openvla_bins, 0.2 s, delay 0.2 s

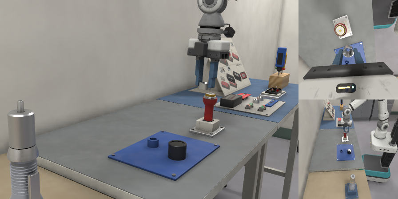R 161 -49 910, -5 97 22, 69 19 -70, 34. Camera 1121, 4 -97 -23

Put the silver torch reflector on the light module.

131 126 135 128 128 128 69
